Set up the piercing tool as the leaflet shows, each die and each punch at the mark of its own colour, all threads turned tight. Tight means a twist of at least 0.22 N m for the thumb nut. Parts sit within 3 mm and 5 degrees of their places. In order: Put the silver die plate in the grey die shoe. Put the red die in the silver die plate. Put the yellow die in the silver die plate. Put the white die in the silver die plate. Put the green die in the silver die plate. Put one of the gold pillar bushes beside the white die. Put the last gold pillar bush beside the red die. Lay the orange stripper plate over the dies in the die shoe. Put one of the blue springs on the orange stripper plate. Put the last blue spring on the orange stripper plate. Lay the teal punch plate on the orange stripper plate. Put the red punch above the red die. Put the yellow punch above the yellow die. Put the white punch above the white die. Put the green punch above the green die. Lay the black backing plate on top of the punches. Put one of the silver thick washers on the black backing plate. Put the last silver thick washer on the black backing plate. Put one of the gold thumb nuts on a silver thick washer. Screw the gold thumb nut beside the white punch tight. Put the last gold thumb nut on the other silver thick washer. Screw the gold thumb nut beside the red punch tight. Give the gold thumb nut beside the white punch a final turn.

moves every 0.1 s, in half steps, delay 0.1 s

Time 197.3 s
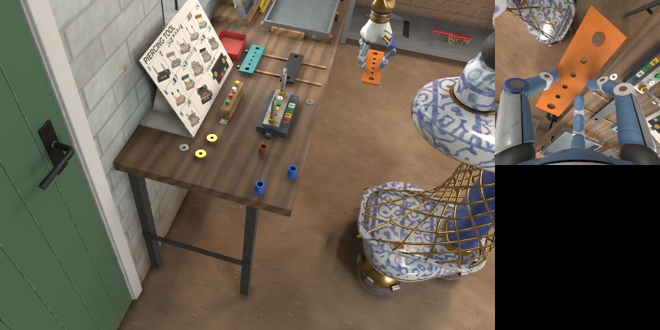C549 R612700531506600498403506525042t500460646i516517645m480515643e658583497

hold
hold
hold
hold
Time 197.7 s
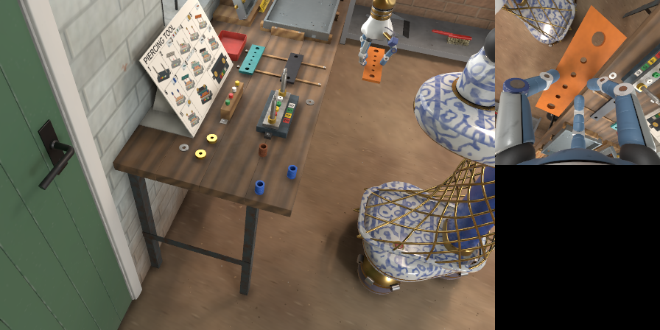C549 R612698531506600498403506525042t500460646i516517645m480515643e656580497

hold
B503501500
B508504500
B515507500
B521510500
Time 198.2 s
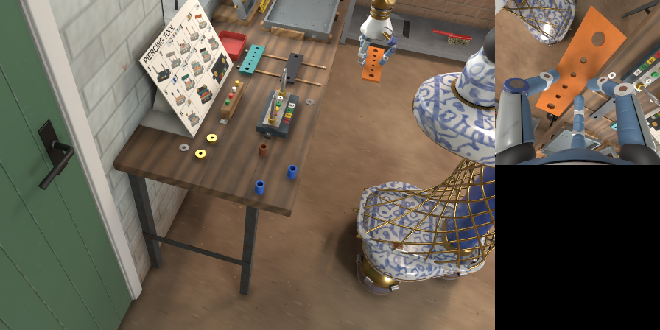C549 R611698531506600498403506525042t500460646i516517645m480515643e655580497

B527513500
B532516500
B536518500
B539519501
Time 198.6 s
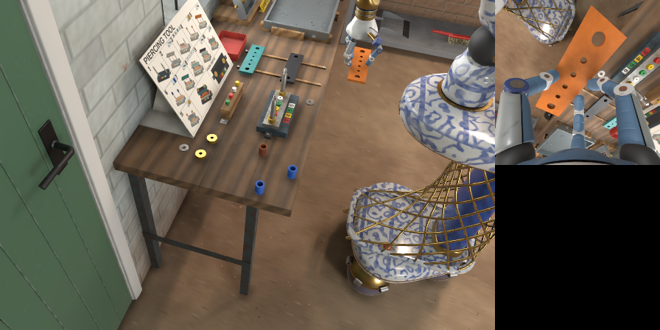C549 R598698529506600498403506525042t500460646i516517645m480515643e642580495

B542520501
B543521500
B543521500
B543521500
